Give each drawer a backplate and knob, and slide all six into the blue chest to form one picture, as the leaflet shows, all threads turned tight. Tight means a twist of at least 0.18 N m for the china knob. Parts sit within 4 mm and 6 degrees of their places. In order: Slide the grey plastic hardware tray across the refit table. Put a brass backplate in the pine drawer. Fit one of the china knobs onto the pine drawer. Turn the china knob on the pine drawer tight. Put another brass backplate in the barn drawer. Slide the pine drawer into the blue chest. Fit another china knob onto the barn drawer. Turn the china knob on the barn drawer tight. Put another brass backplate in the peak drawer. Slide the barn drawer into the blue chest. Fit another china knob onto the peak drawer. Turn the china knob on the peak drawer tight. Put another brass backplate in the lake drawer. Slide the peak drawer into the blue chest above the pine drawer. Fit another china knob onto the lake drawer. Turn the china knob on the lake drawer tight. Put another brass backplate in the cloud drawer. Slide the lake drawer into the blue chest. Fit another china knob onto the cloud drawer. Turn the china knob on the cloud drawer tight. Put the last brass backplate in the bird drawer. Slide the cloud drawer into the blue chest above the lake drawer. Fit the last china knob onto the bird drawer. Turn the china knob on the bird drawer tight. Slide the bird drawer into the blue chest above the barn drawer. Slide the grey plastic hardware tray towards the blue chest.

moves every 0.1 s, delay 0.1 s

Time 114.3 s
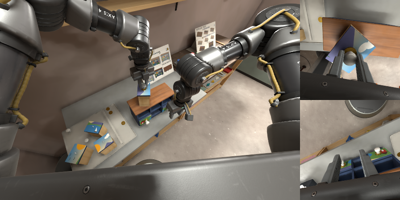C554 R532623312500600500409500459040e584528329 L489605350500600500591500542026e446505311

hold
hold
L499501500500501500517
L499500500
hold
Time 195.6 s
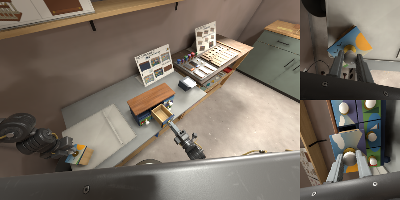C554 R531654314444498583503600504026e620621254 L391655272500600499587500549026e342560247

L500500500501500500500
hold
hold
R501499500501501501500
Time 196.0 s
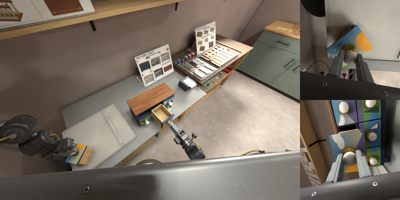C554 R530654314444498583503600504026e620621254 L391656272500600500587500549026e342560248

Re498501503
R500500499
hold
hold
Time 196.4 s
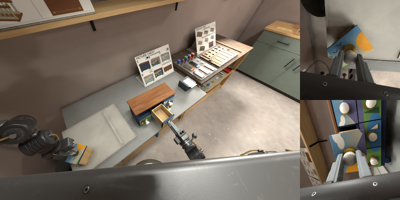C554 R530654314444498583503600505026e619622255 L391656272500600500587500549026e342560248

R500499500
hold
R500498501500502500500 L501501500
R500498502499505499500 L501503500
R499498502499506499500 L501504499
R498498501500506500500 L500504499
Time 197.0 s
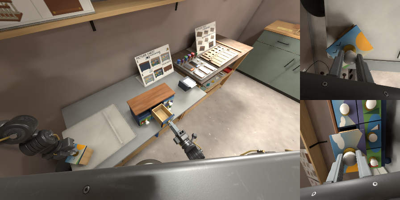C554 R530654315447499585504600504026e619622254 L391657272500600500587500549026e342560248

R498499501500504500500 L500504499
R498499503 L500505500
R498499504 L500506500
R497499505 L500506500
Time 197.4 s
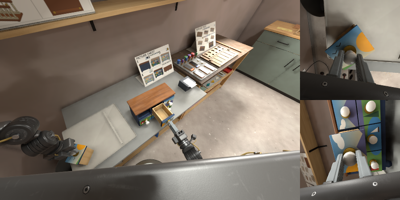C554 R530654316452500588505600503026e616624253 L391659272500600500587500549026e342561248

R497499504 L500504500
R497499504
R497500504
R497500505
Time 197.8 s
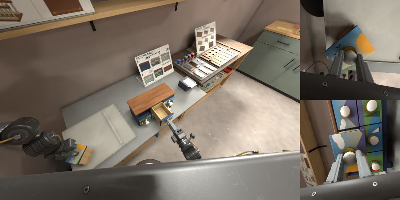C554 R528654317452500588504600503026e615625254 L391660272500600500587500549026e342562248

hold
hold
R499499500
hold
hold
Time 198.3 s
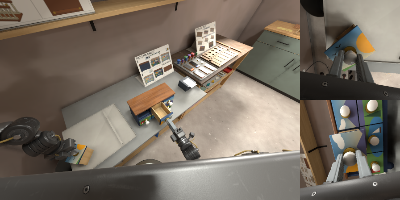C554 R528654319452500588504600503026e614625255 L391659272500600500587500549026e342561248

hold
hold
R499500501
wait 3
R495500506500499500500 L500503500499510500500
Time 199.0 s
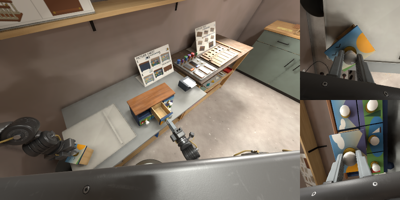C554 R528654319452499588504600503026e614625255 L391659272500600500587500549026e342561248

R490500514500498500500 L500503499500523500500
R483500524500497500500 L500504499500539500500
R479500531500496500500 L500504499500552500500
R476500534500496500500e486500528 L500504499499560500500
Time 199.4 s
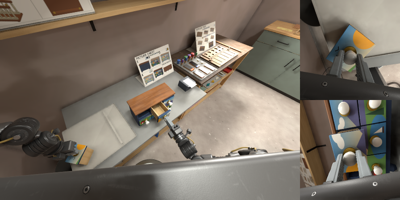C554 R523654325450499586504600503026e612626258 L391660272500600501599500515026e342562248

R477500534500496500500e486499529 L500504499499562500500
R480500528500496500500 L500504499500563500500
R485500522 L500503499500563500500e500499502
R490500514499498499500 L500503499500563500500
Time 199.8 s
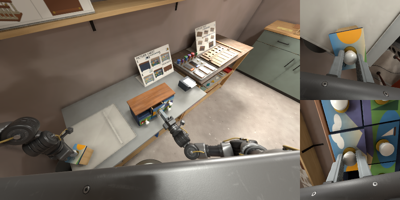C554 R515654337445499584504600504026e607626268 L391659272500600500578500437026e342562248

R493500509499499501500 L499504499500563500500
R497500504495499507500 L499504499500563500500
R498500501489499515500 L499503499500562500500
R498500502481499528500 L499503500501562500500
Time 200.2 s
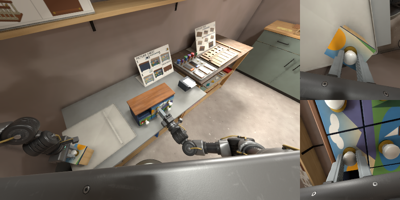C554 R513654340444499583499600500026e604626271 L391660272500600500506500400026e341562248

R499500502475500537500e500503493 L498503500501563500500e500499501
R499500502476500535500 L499503500501563500500
R498501502482500525500 L499503500500563500500
R499501501490500514500 L499503500500563500500
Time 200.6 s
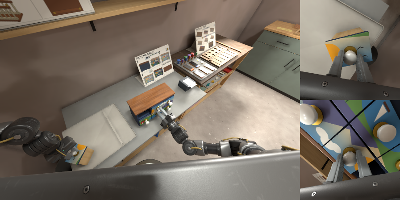C554 R513654340444499583459587473027e605627269 L391660272500600500430500429026e342561249

L499503500500563500500
L498503500500563500500
L499503500500563500500
L499503500500563500500e500499501
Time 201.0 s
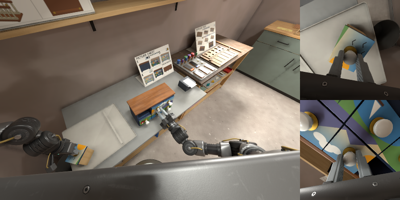C554 R513654340444499583452582468026e605627268 L391660272500600500400500504026e342562249

L499503501500563500500
L499503501499564500500
L499503500500563500500
R498501501 L499503500500563500500
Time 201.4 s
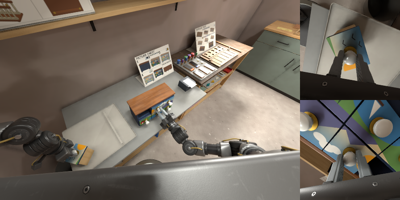C554 R513654340444499583452582468026e605627268 L391660272500600500437500578026e342562249

R498501501499500501500 L499503501500562500500
L499503501500562500500e502500503
L499503501500560500500
L499503501500549500500
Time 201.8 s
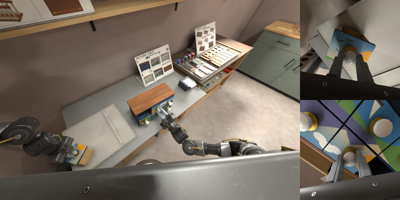C554 R513654341444499583452582468026e605627268 L391660272500600500515500599026e342562249

L499503500500536500500
L499503500500520500500
hold
hold
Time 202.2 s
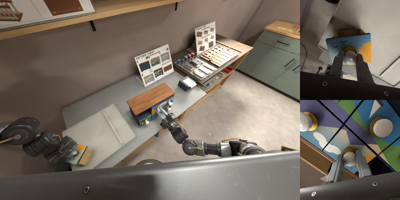C554 R513654340444499583452582468026e605627268 L391660272500600500554500584026e342562249

hold
R499501501499500500514
hold
hold
R499500501
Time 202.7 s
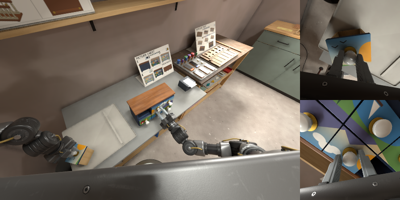C554 R513654340444500583452582468041e605627268 L391660272500600500554500584026e342562248

R501500497501500499500
R504500492503499495500
R508501486506497486500
R512502481510494475500e525483503
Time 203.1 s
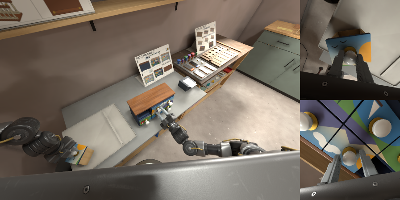C554 R513654339444500583454583469040e606627267 L391660272500600500554500584026e342562248

R512499479513491465500e531476509
R510493481515489459500e533471513
R506488485516486457500e531469516
R504484489516484457500e527467520
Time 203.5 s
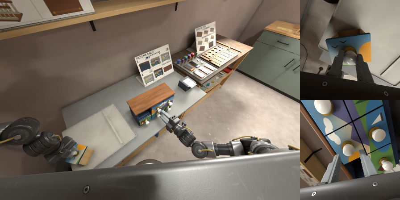C554 R518653332438512577496598481040e616619270 L391660272500600500554500584026e342562248

R502483493517481458500
R500482495518479459500
R500483495519476459500
R500484495518475461500
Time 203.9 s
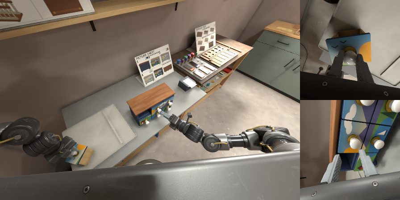C554 R519647328433533567551585509040e626606278 L391660272500600500554500584026e342562248

R500485496518473462500e510459532
R500485496518471464500e505455536
R499485496518469465500
R500486496517467466500
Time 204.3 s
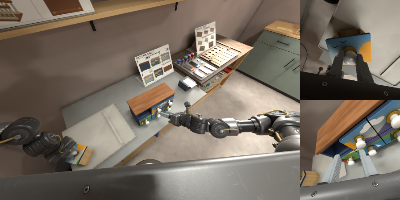C554 R519641326434552554575544550040e630591289 L391660272500600500554500584026e342562248

R501486496517466468500
R502486497516464469500
R501486496516462470500
R502486497515461471500e470445540
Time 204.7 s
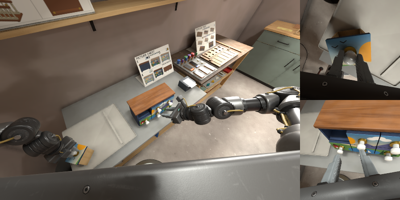C554 R520635324439569539552497585040e626573304 L391660272500600500554500584026e342562248

R502486495514460473500
R502485495513459474500
R502485495512458475500
R503484495511456475500
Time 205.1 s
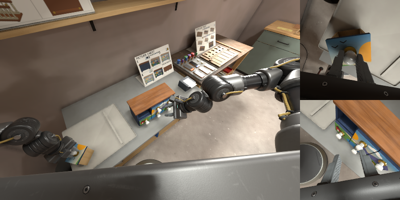C554 R522629322450583525495468595040e616553316 L391660272500600500554500584026e342562248

R504484494509455477500e466457517
R504483494508455478500e465459514
R505483493507454480500e468461510
R506483491506453481500
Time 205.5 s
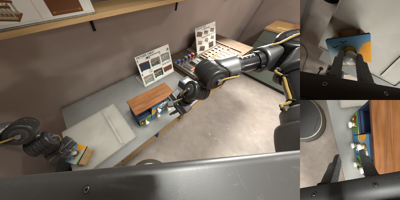C554 R524623320466593513434467567040e604537323 L391660272500600500554500584026e342562248

R510484488504452482500
R513487485503452482500
R514495485501453484500
R512508487500456485500e471493507
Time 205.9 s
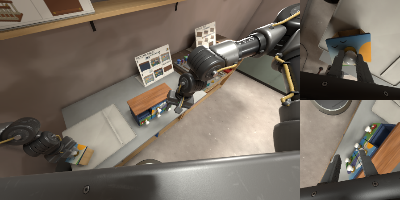C554 R528617316485599504402485510040e593525325 L391660272500600500554500584026e342562248

R508517491499465489500e474503508
R504519496500477494500
R501514499500488498500
hold
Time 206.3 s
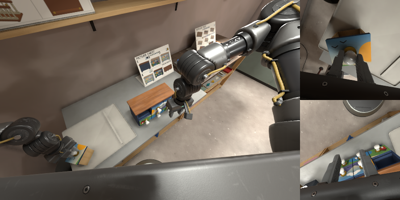C554 R532621312500600500407500462040e584525328 L391660272500600500554500584026e342562248

hold
hold
hold
hold
L500502500
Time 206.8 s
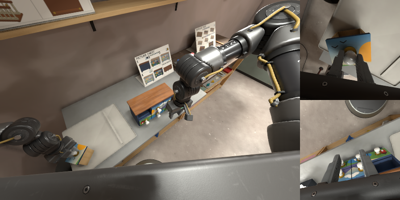C554 R532623312500600500409500458040e583526328 L391660272500600500554500584026e342562248

L499500500
L499493501500498500500
L500485503500493500500
L504473514500483500500
R501501500 L509465527500472500500
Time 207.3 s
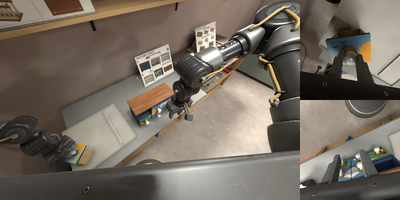C554 R532623312500600500409500458040e584526328 L391656272500600500549500587026e342561248

L516462542500459500500e511483542
L522463551499449500500e518472557
L526465551499442500500e523461562
Re500500500 L529467547500439501500e528457558
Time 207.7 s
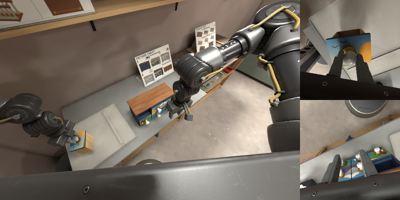C554 R532623312500600500409500459040e583527328 L398642289501600499494501600026e345554262

L532469541500438501500e530463551
L534470537501438500500e532466544
L535472533501438500500e533468539
L535474530500438500500e533472534
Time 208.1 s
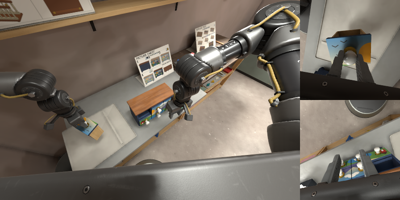C554 R532623312500600500409500458040e583527328 L410630305500600500422500562026e357539283

L536475529500438500500e533478531
L537475527500438500500e533481528
L538475526500438500500e537474526
L538476524500438500500e538472523
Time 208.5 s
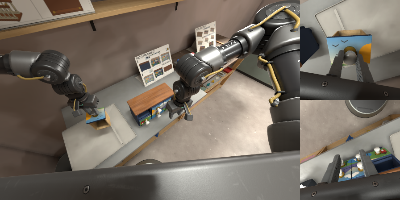C554 R532623312500600500409500458040e583526328 L424621316500600499401500485026e370529295

L539476524501438500500e538477521
L540477523501438500500e536485519
L541477523500438500500e539482517
L541478523500437500500e542479515
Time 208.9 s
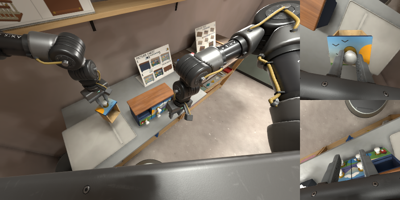C554 R532623312500600500409500459040e583526328 L439611325500600500445500416026e384520304

L543477523500438500500e543481514
L546478522500438500500e545483513
L548478523500438500500e549484511
L551479524501438500500e551488510
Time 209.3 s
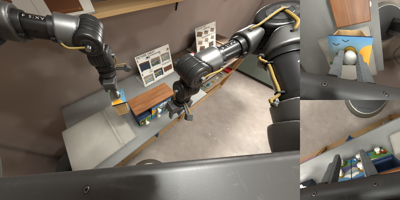C554 R532623312500600500409500458040e583527328 L456603334500600499526499403026e402513310

L555482525501439500500e557490508
L558486526501442500500e561495508
L555497524500450500500e558508509
L547508519500460499500e549517509
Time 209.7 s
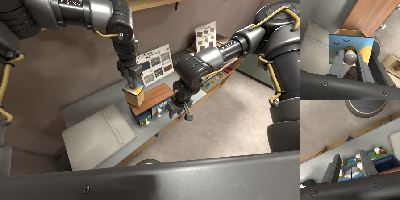C554 R532623312500600500409500458040e583527328 L478597345500600500588500452026e424509314

L530515512500472499500
L514516507501483500500
L502514502501490500500
L499512500500494500500
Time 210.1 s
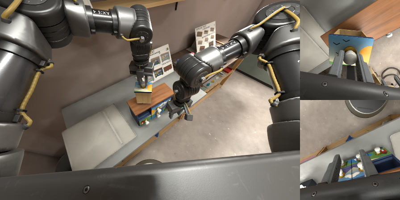C554 R531623312500600500409500458040e583526328 L489602349500600500599500485026e438515316

L499509499
L501508499500500500500
L501505500500510500500
L500504500500522500500
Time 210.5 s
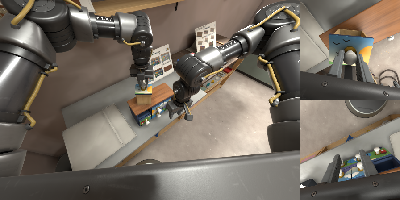C554 R532623312500600500409500458040e583527328 L489605349500600500599500488026e439519318

L500504500500539500500
L500504500500552500500
L501504500500560500500
L501504500500562500500
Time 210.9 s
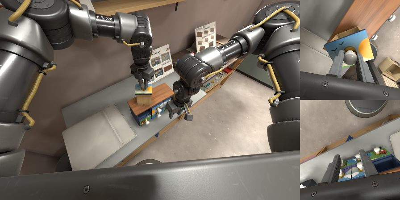C554 R532623312500600500409500459040e583527329 L489605349500600500579500438026e440517317

L501504500500563500500e507488495
L500504500500563500500e508486494
L500504500500563500500e508486493
L500504500500563500500e509488494
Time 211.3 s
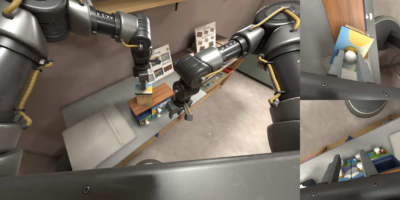C554 R532623312500600500409500459040e583527329 L489605350500600500507500400026e442511315

L500504500500564500500e507492496
L500504500501563500500e504496498
L500504500501563500500e501501500
L500504500500563500500e500502501
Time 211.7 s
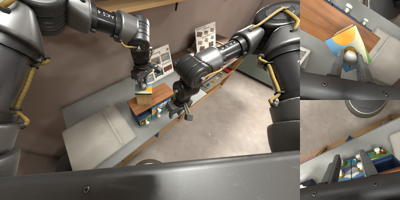C554 R532623312500600500409500459040e583527329 L489605350500600500431500428026e444507313

L500504500500563500500e500502501
L500504500500563500500e500502501
L500504500500563500500e499503501
L500504500500564500500e500502501
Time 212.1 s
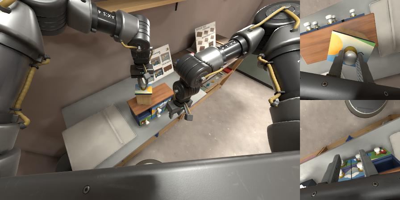C554 R532623312500600500409500459040e583527329 L489605350500600500400500503026e444507313

L500504500500563500500e500501501
L500504500500564500500e500502501
L500504500500564500500e501501500
L500504500500563500500e501501500
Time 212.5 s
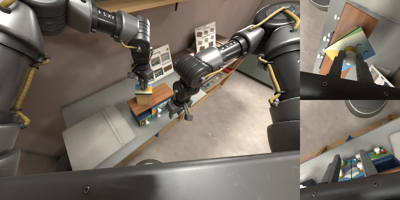C554 R532623312500600500409500459040e583527329 L489605350500600500436500577026e444507313

L500504500500563500500e500502501
L500504500500563500500e499503502
L500504500500563500500e499504502
L500504500500563500500e501502501
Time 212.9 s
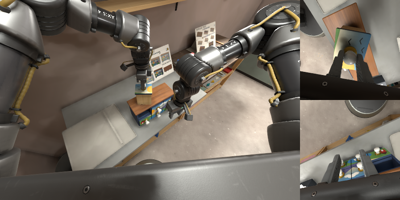C554 R532623312500600500409500458040e583527329 L489605349500600500513500599026e444507313

L500504500500563500500e501501500
L500504500500560500500e504498499
L500504500500550500500e505495497
L500504500500536500500
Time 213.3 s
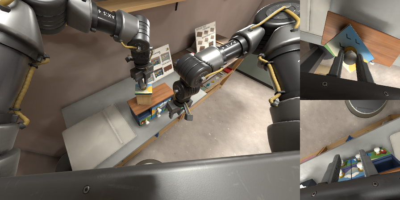C554 R532623312500600500409500458040e583527329 L489605350500600500581500559026e445506313

L500504500500520500500
L500504500500509500500
hold
hold
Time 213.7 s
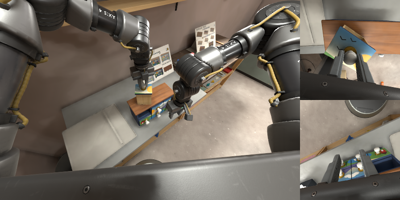C554 R532623312500600500409500459040e583527329 L489605349500600500593500537026e446505311

L500503500500500500514
L500501500
hold
L500500500
L500493500500497500500
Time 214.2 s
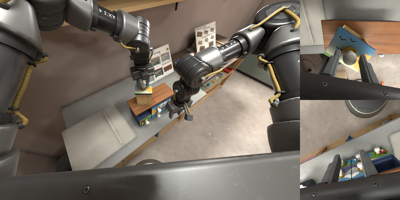C554 R532623312500600500409500458040e583526328 L489606349500600500593500537040e446504311

L499483500500493500500
L498469499500485500500
L495460497500476500500
L483464490500468500500
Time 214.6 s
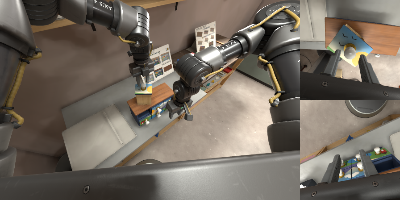C554 R532623312500600500409500458040e583526328 L488598349500600500587500550040e445501310

R500498500 L469477481500462500482
R499492500500497500500 L454494473499454500500
R496483502500492500500 L446507469499446500500
R489469508500480500500 L444517467499441500500
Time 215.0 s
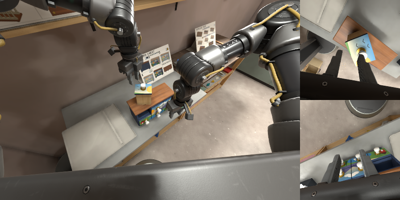C554 R531621312500600500410500456040e583526328 L475590341500600500548500588027e431495307

R481457516500466500500 L448520469500439500500e442514497
R473452523500452500500 L453522471500438500500e449515495
R468454528500443500500 L456523472500438501500e454516494
R465461531500438500500 L458524473499438501500e455518493
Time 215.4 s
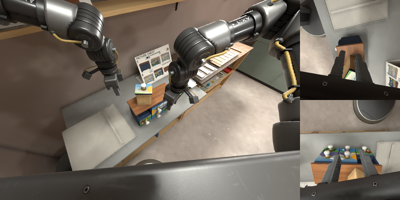C554 R524605319500600500442500419040e581514325 L456598330500600500468500595022e407500306

R463467533500437500500 L458524474499438500500e458519491
R461473534500436500500 L459524475500438500500e460519489
R458477536501436500500e456480492 L460524476500438500500e462519488
R455484539501436500500e449485492 L462524476500438500500
